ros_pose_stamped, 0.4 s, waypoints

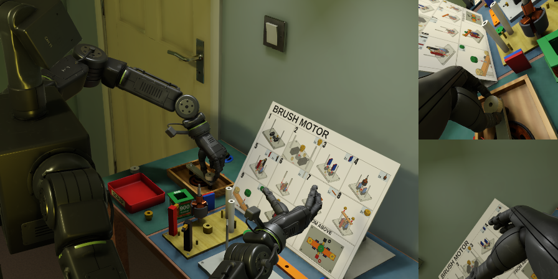R 504 -221 250, 42 89 16, 90 -43 1, 81, tips 13 -10 103, 18 89 104, 3 90 105, -11 90 102, -24 88 86. L 538 208 54, -1 3 -100, -41 91 3, 10, tips 13 -24 104, 14 -56 105, 6 -36 59, -8 -34 53, -17 -33 48. Base. Camera -98 -1059 884, 40 80 -45, 90 -45 0
right_pose: {position: {x: 0.5045, y: -0.2207, z: 0.2500}, orientation: {x: -0.545, y: -0.348, z: -0.647, w: 0.404}}
right_gripper: {position: 0.0806}
right_thumb: {thumb_x: 0.0125, thumb_y: -0.0104, thumb_z: 0.1033}
right_index: {index_x: 0.0178, index_y: 0.0890, index_z: 0.1043}
right_middle: {middle_x: 0.0033, middle_y: 0.0896, middle_z: 0.1053}
right_ring: {ring_x: -0.0106, ring_y: 0.0899, ring_z: 0.1022}
right_little: {little_x: -0.0236, little_y: 0.0879, little_z: 0.0858}
left_pose: {position: {x: 0.5382, y: 0.2082, z: 0.0538}, orientation: {x: -0.212, y: 0.977, z: 0.015, w: 0.000}}
left_gripper: {position: 0.0096}
left_thumb: {thumb_x: 0.0128, thumb_y: -0.0238, thumb_z: 0.1040}
left_index: {index_x: 0.0144, index_y: -0.0557, index_z: 0.1052}
left_middle: {middle_x: 0.0057, middle_y: -0.0364, middle_z: 0.0587}
left_ring: {ring_x: -0.0079, ring_y: -0.0340, ring_z: 0.0526}
left_little: {little_x: -0.0173, little_y: -0.0326, little_z: 0.0475}
base: {forward: 0.0000, left: 0.0000, turn_left: 0.000}

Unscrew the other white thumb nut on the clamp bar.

right_pose: {position: {x: 0.5056, y: -0.2206, z: 0.2495}, orientation: {x: -0.546, y: -0.348, z: -0.646, w: 0.404}}
left_pose: {position: {x: 0.5364, y: 0.2068, z: 0.0520}, orientation: {x: -0.550, y: 0.835, z: 0.006, w: -0.003}}
left_gripper: {position: 0.0000}
left_thumb: {thumb_x: 0.0146, thumb_y: -0.0409, thumb_z: 0.0985}
left_index: {index_x: 0.0161, index_y: -0.0371, index_z: 0.0985}
left_middle: {middle_x: 0.0057, middle_y: -0.0364, middle_z: 0.0544}
left_ring: {ring_x: -0.0084, ring_y: -0.0340, ring_z: 0.0496}
left_little: {little_x: -0.0171, little_y: -0.0326, little_z: 0.0452}
